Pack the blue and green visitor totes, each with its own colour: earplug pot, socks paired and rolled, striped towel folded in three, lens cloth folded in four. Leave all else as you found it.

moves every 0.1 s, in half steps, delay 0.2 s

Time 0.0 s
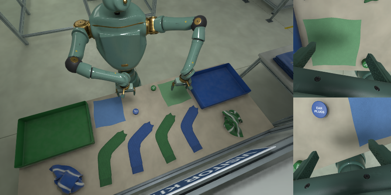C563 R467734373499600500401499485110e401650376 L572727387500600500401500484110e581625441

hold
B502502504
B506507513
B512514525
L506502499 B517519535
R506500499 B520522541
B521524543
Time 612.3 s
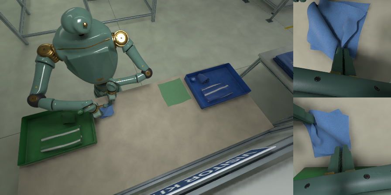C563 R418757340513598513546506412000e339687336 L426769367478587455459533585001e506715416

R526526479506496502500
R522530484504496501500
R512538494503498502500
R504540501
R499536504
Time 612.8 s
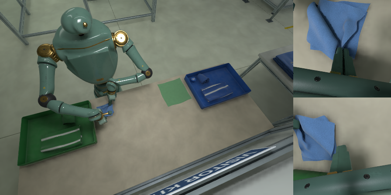C563 R425763333508597521550514415000e352690338 L426769367478587455459533585001e506715416

R499526504
R499514504
hold
hold
hold
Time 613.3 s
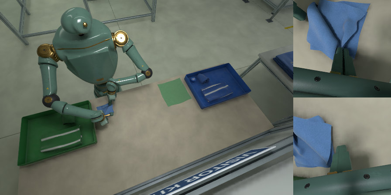C563 R426770334508597521550514415000e354695340 L426769367478587455459533585001e506715416

hold
hold
R501498498
hold
R500498500
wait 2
R498496506
R495494509
R493490515
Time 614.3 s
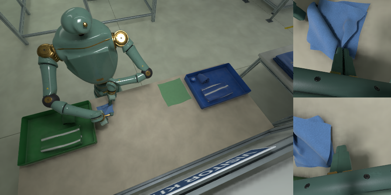C563 R426770334508598521550514415000e354695340 L426769367478587455459533585001e506715416

R493488520498500499500
R490492523
R489496524497500498500
R489498524497500498500
R487498523496500495500
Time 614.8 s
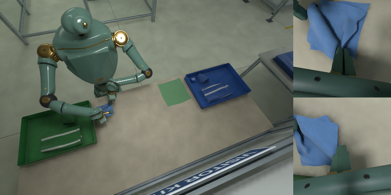C563 R424768338508598520550513414000e351694339 L426769367478587455459533585001e506715416

R487500523496500495500
R487500523497500498500
R487500523495500496500
R486500522494502495500
R486502522493502492500
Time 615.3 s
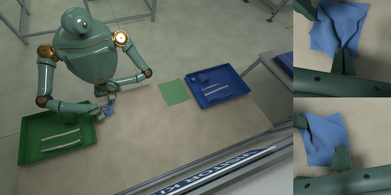C563 R421767344512598517550508414000e345694339 L426769367478587455459533585001e506715416

R485502519492502491500
R485502519490500490500
R485502519490500493500
R489502517493502492500
R493500512495502494500
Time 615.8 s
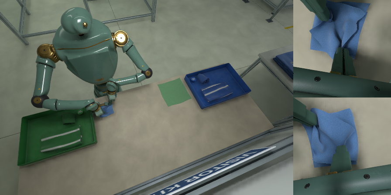C563 R417768349519598509550499413000e337695339 L426769367478587455459533585001e506715416

R495500506
hold
hold
hold
L500500503501500498514
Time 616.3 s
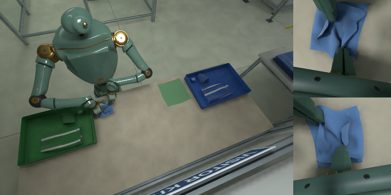C563 R415768351523597505549493413000e333696340 L426769367478587455459533585001e506715416

L499500504503500500508
L499500504503502502500
L496498505505502504497
L498498506506500502506
R500498500 L498498506506500502507
R500492500499498502500 L497500510508502503500
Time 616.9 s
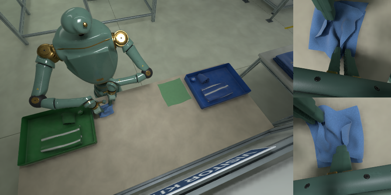C563 R415768351523597505549493413000e334696340 L426769368477588458459531586011e507715416

R500486497500496503500 L496498515510502503500
R501478496502494504500 L494496521512502504500
R502472491504492505500 L493494525514504505500
R507472490501486508500 L505486524512504504500
R512474491498480509500 L518476516509502505500
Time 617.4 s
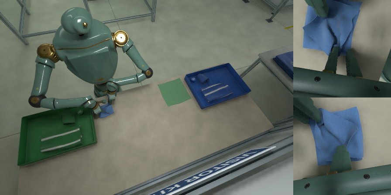C563 R415766351521598506551495414000e334694339 L425769371474590465460523589018e507714415

R515478491497474510500 L527468511
R516480489496470512500 L530464508504500501500
R517482491496470512500 L535464504504500501500
R518486493495470509500 L540468500507502500500
R518494499494472508500 L550474493510502500500
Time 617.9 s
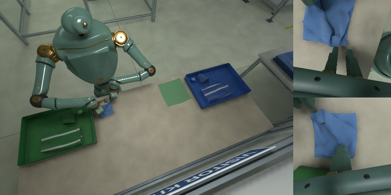C563 R418760348511599508567499426000e342689337 L429762375471592472461515591018e513708417

R519500502492474507500 L558478487513502500500
R520504503491476505500 L562482485516502499500
R520504503491476505500 L561482483516502499500
R518502503492480504500 L552484485513502500500
R513500503493484502500 L541488489508502499500
